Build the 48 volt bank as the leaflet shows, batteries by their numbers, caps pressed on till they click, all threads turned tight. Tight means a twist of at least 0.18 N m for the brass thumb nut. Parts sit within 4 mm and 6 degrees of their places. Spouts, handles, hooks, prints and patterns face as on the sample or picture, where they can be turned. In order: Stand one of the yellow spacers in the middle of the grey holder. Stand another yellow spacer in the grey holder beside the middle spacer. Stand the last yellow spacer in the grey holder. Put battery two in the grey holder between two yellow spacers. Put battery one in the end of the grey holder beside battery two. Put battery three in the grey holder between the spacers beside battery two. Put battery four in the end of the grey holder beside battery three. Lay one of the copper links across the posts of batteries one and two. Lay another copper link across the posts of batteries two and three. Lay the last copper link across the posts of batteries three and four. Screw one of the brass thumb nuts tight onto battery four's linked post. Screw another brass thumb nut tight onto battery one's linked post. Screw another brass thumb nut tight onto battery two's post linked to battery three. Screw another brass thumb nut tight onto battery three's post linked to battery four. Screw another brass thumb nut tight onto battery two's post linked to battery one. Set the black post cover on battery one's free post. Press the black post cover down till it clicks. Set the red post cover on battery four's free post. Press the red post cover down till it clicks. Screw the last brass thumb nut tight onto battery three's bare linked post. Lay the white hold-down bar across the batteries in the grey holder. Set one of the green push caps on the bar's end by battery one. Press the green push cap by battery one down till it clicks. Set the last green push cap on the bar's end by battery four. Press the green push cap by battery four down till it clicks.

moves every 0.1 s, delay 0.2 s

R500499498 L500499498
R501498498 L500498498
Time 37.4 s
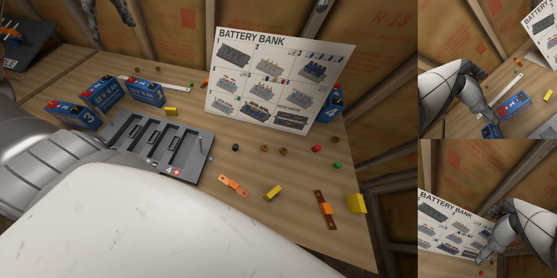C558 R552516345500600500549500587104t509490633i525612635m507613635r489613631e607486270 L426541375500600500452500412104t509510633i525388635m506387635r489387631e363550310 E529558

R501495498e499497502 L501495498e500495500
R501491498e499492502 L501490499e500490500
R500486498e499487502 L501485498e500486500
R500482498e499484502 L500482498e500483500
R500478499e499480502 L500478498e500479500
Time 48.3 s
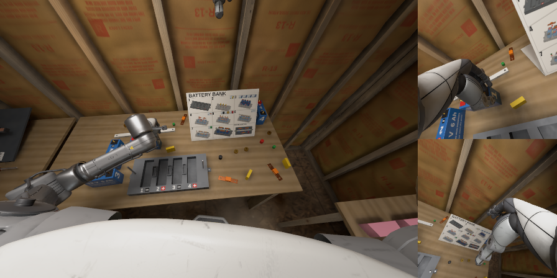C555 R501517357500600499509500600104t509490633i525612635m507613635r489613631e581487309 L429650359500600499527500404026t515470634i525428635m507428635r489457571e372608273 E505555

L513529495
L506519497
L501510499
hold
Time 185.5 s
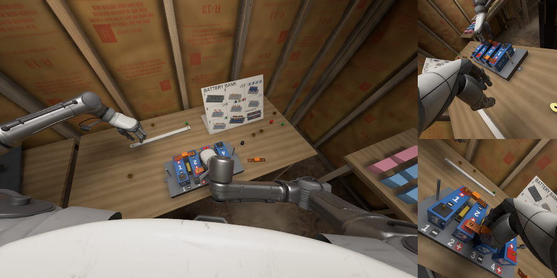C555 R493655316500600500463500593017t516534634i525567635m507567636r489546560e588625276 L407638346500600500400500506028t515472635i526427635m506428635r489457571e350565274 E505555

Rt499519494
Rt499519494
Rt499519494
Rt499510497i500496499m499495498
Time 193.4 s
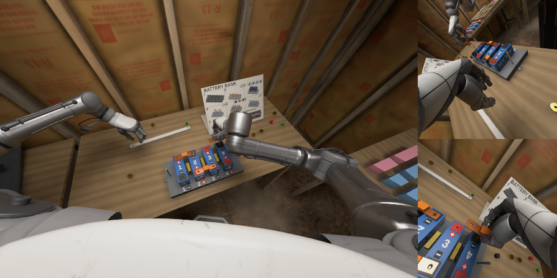C555 R506637349501600499466501594017t516534634i526567635m506567635r489547560e595606295 L407638346500600500400500506028t515472635i526427635m506428635r489457571e350565274 E505555

R502525499t500519494
R502517498t500519494
R501507499t500519494
Rt500519494
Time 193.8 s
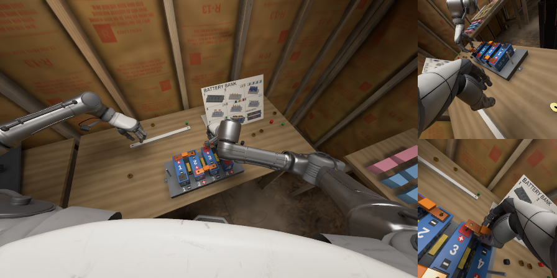C555 R502648349500600500464500593017t516534634i526567635m507567635r489547560e593610292 L407638346500600500400500506028t515472635i526427635m506428635r489457571e350565274 E505555

Rt500519494
Rt500519494
Rt500519494
Rt499519494
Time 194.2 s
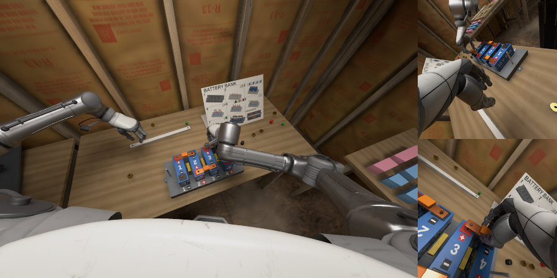C555 R502650349500600500465500593017t516534634i526567635m507567635r489547560e593611292 L407638346500600500400500506028t515472635i526427635m506428635r489457571e350565274 E505555

Rt499519494
Rt499519494
Rt499519494
Rt499519494
Rt499519494
R501501499500499500500t499519494
R502503498t499519494
R502504498500499500500t499519494
R501505499t499519494e501498501
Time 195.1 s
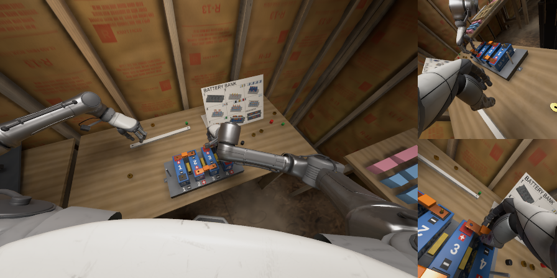C555 R502651349500600500464500593017t516534634i526567635m507567635r489547560e593611291 L407638346500600500400500506028t515472635i526427635m506428635r489457571e350565274 E505555

R501507499t499519494
R501508499t499519494
R501510498t499519494
R501509499t499519494
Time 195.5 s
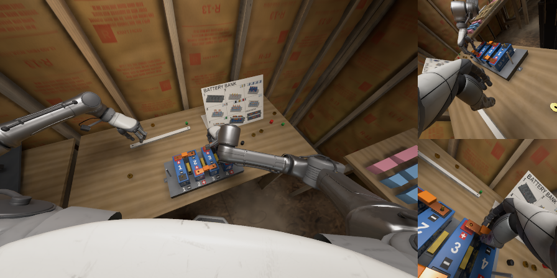C555 R502653349500600500463500593017t516534634i526567635m507567635r489547560e594611291 L407638346500600500400500506028t515472635i526427635m506428635r489457571e350565274 E505555

R501505499t499519494
Rt499519494
Rt499519494
R501500499t499519493
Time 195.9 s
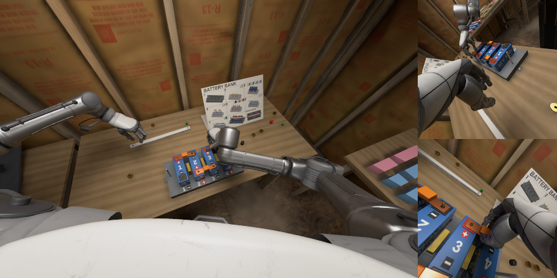C555 R502657349500600500463500593017t516534634i526567635m507567635r489547560e593612290 L407638346500600500400500506028t515472635i526427635m506428635r489457571e350565274 E505555

Rt499515496i499493498m500492497
Rt499505499i500498499m500497499
Rt500499500i500501500m500501500
hold
Ri500501500m500501500
Rt500500499i500501500m500501500
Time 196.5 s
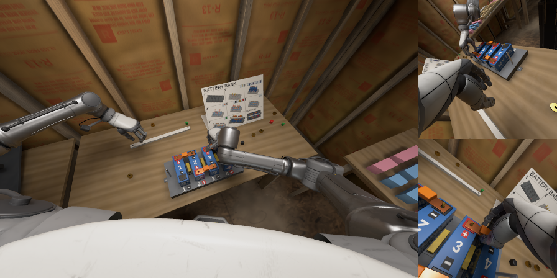C555 R502657349500600500463500593021t515531634i526568635m507568636r489547560e593612290 L407638346500600500400500506028t515472635i526427635m506428635r489457571e350565274 E505555

Rt500498500i500503500m500503500
Rt499496500i500504500m500504500
hold
Rt500498500r500498505
R501498499r500497507
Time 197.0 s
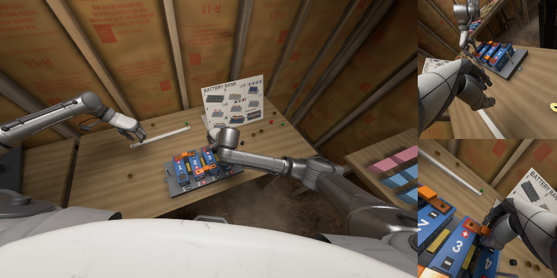C555 R502657349500600500463500593027t515529634i526571635m507571636r489547560e593612290 L407638346500600500400500506028t515472635i526427635m506428635r489457571e350565274 E505555

R501491499t500501500r500497507
R503484500500499500500t500499500i500502500m500502500r500499506
R513482505500495501500t500498500i500503500m500503500
R526486512500491500500r500500503
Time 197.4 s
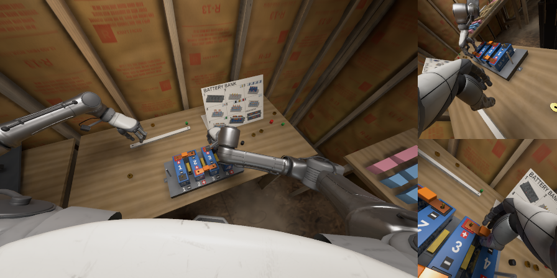C555 R503654349500600500463500593029t515528634i526573635m507573636r489544568e594611291 L407638346500600500400500506028t515472635i526427635m506428635r489457571e350565274 E505555

R538496519500487500500t500498500
R545505523500485500500e538469501
R548511524500484501500e536468500
R548514524500484501500e530468501
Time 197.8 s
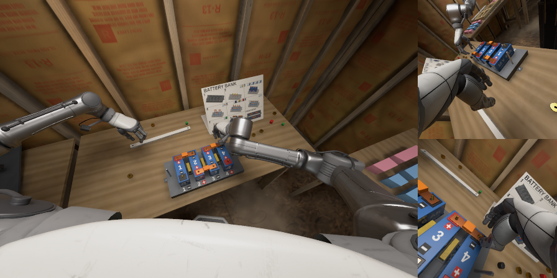C555 R514651355501600500450500587033t515526634i526575635m507575636r489544571e603605291 L407638346500600500400500506028t515472635i526427635m506428635r489457571e350565274 E505555

R547514524500484500500
R547514524500484500500
R548514524500484500500
R548514524500484500500
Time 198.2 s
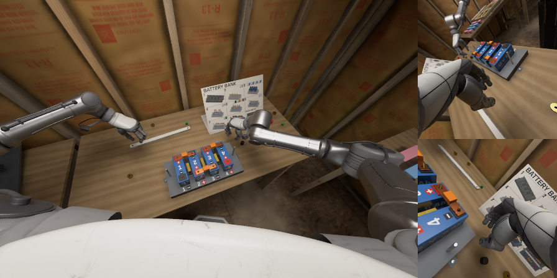C555 R535658367501600500429501570034t514526634i526575635m507575636r489544571e618587293 L407638346500600500400500506028t515472635i526427635m506428635r489457571e350565274 E505555

R548513525500484500500
R548513525500484500500e491480519
R547514524500484500500
R543516521500484500500
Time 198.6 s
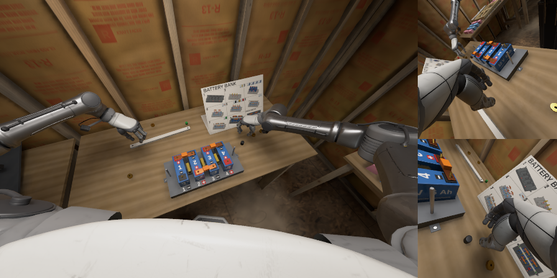C555 R555664378501600500415501552034t514526634i526575635m507575636r489544571e619574299 L407638346500600500400500506028t515472635i526427635m506428635r489457571e350565273 E505555

R534517516500487500500
R525518511500491500500
R513515505
R505512500
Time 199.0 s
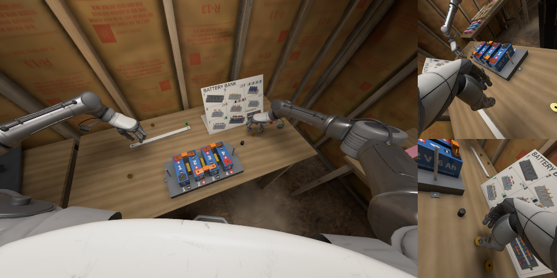C555 R569671385500600500407500537034t514526634i526575635m507575636r489544571e612579302 L407638346500600500400500506028t515472635i526427635m506428635r489457571e350565273 E505555

R501506498
hold
hold
hold
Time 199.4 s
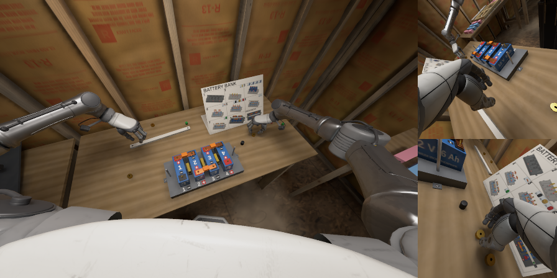C555 R571675386500600500406500535034t514526634i526575635m507575636r489544571e607584304 L407638346500600500400500506028t515472635i526427635m506428635r489457571e350565273 E505555

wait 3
R501506498
R501513498500499500500
R500515498
R500512499t500502500i500499500m500497499
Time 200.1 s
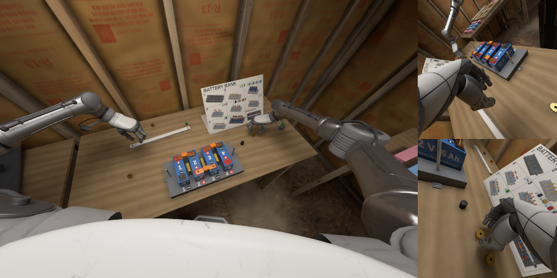C555 R571677386500600500406500535034t514526634i526575635m507575636r489544571e605586304 L407638346500600500400500506028t515472635i526427635m506428635r489457571e350565273 E505555

R500507499t501505500i500495500m500494499
R501503499
R501500498t501505500i499495500m500496500
Rt501504500i499495500m500496500
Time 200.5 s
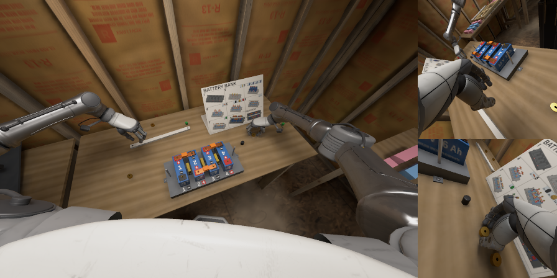C555 R571681386500600500406500534030t515527634i526574635m507573635r489544571e602588305 L407638346500600500400500506028t515472635i526427635m506428635r489457571e350565273 E505555

Ri500495500m500496500
Rt500499500i500499500m500496500
R500501498t500503499i500499499m500500499
R500504498t501508498i499498499m500499499r500500498
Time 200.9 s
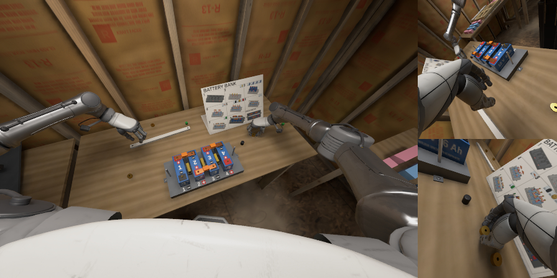C555 R571682386500600500406500534021t515532634i526568636m507568635r489544571e601588305 L407638346500600500400500506028t515472635i526427635m506428635r489457571e350565273 E505555

Rt501511497i499496499m500499499r500500497
R501499498t501508498r500500497
R501493498t500507499m500498500r500500497
R500486498500498500500t500507498i499494498m499497499r500500497
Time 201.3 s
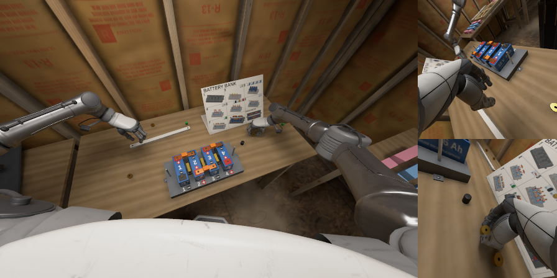C555 R571683386500600500406500534018t516533634i525568635m507567634r489544569e601589305 L407638346500600500400500506028t515472635i526427635m506428635r489457571e350565273 E505555

R498482497500492501500t500508498r500500497
R494483495500486501500t500509498i499493498m500496499r500500497e491491510
R490485493500482500500t500510498r500501497
R488487492500481500500t500511497r500501497
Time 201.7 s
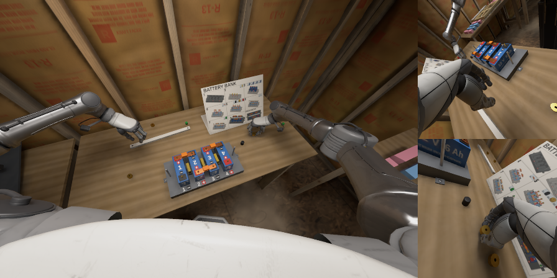C555 R571679386500600500405500530018t516533634i525568635m506566635r489544566e603587305 L407638346500600500400500506028t515472635i526427635m506428635r489457571e350565273 E505555

R487489492500480500500t500511497r500501497
R487489491500480500500t500510497r500501498
R487490490499480500500t500510497i499493498
R487490490499480500500t500510497r500502499
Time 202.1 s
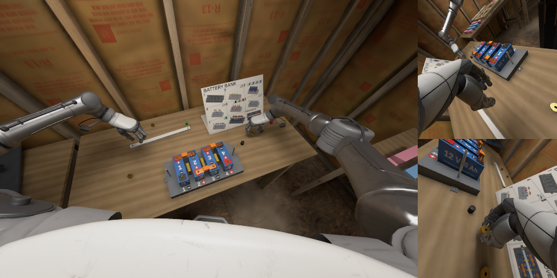C555 R566674384500600500400500503018t516534634i525568635m507566635r489545562e599584309 L407638346500600500400500506028t515472635i526427635m506428635r489457571e350565273 E505555

R487490490500481500500t500510497
R486490490500481500500t500510497
R486490490500480500500t500510497
R486491490500480500500t500510497e478494513
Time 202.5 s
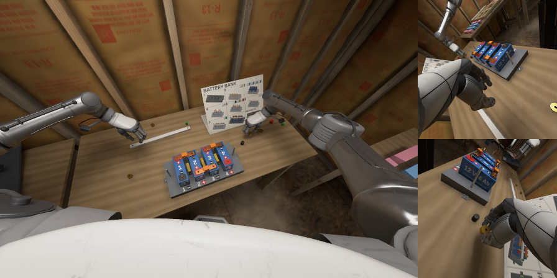C555 R560670380500600500404500471018t516534634i525568635m507566635r489547560e593582313 L407638346500600500400500506028t515472635i526427635m506428635r489457571e350565273 E505555

R486491490499480500500t500510497
R487491491499481499500t500510497
R486491490500481499500t500510497
R487491490500480500500t500510497
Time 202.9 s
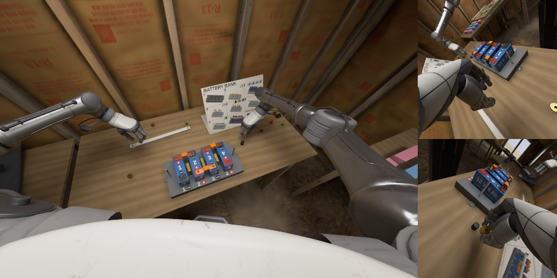C555 R555667377500600500415500448018t516534634i525568635m507566635r489547560e588580316 L407638346500600500400500506028t515472635i526427635m506428635r489457571e350565273 E505555

R487491490500480500500t500510497
R486491489500480500500t499510497
R486491490500481500500t499510497
R486491490500481500500t499510497e482495508
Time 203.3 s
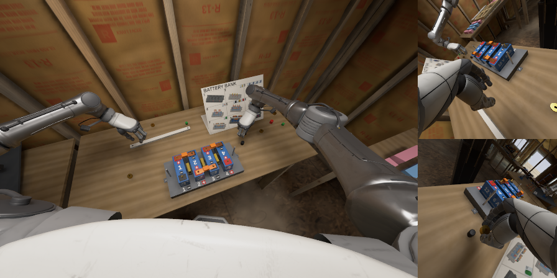C555 R548663373500600500435500424018t516534634i525568635m507566635r489547560e582579318 L407638346500600500400500506028t515472635i526427635m506428635r489457571e350565273 E505555

R486491490499480500500t499510497e480493507
R487491490499480500500t499510497
R487491490500481500500t499510498m499496498
R487491490500481500500t499510498
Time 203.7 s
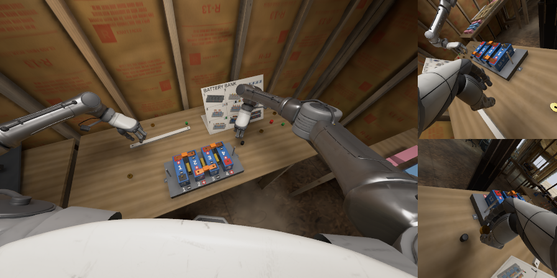C555 R542660370500600500460500408018t516534634i525568635m507566635r489547560e577577320 L407638346500600500400500506028t515472635i526427635m506428635r489457571e350565273 E505555

R487491490500480500500t499510497
R486491490500480500500t499510497m500497499
R486491490500481500500t499510497
R487491490500481499500t499510497
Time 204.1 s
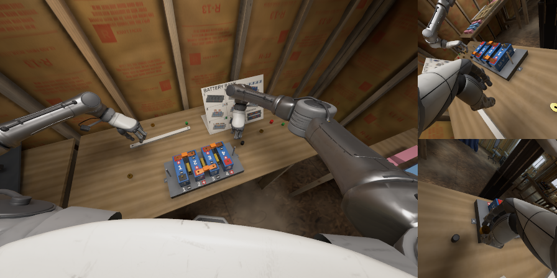C555 R536657366500600500488500401017t516534634i525568635m506566635r489547560e574575322 L407638346500600500400500506028t515472635i526427635m506428635r489457571e350565273 E505555

R487492490500480500500t499510497e485494505
R487492491500480500500t499510497
R486491491500481500500t499510497e485491505
R486491490500481500500t498510497e485486507
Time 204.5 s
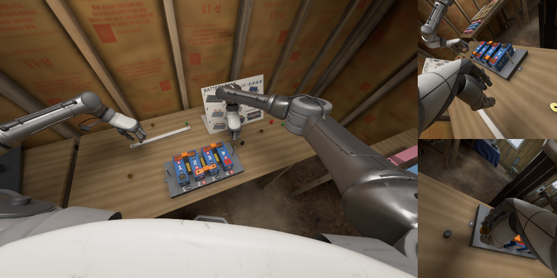C555 R530654363500600500516500401018t516534634i525568635m506566635r489547560e571573323 L407639346500600500400500506028t515472635i526427635m506428635r489457571e350565273 E505555

R487491490500480500500t498510497e485487507
R487491491500480500500t498510497e486490505
R487492491500481500500t498510497e484486506
R487492490500481500500t498510497e483484506
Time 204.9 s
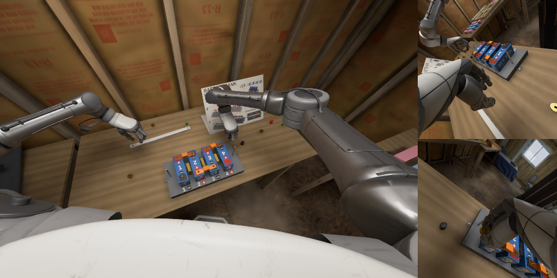C555 R524650360500600500544500410018t516534634i525568635m506566635r489547560e567568325 L407639346500600500400500506028t515472635i526427635m506428635r489457571e350565273 E505555

R486492490500481500500t498510497e484488504
R486493490500481500500t498510497
R487494490500481500500t498510497
R487496491500482500500t498510497e486491502
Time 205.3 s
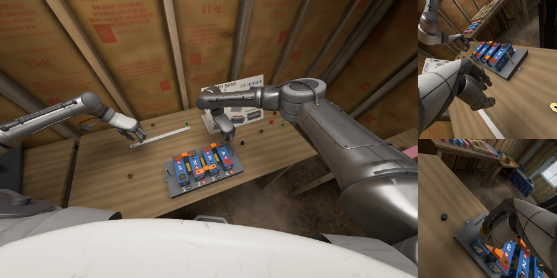C555 R519648357500600500564500423018t516534634i525568635m506566635r489547560e563563327 L407638346500600500400500506028t515472635i526427635m506428635r489457571e350565273 E505555

R488500491500488500500t498510497e484491502
R490504493500494500500t498510497e484495501
R495508495t498510497e487502500
R499509498t497510497
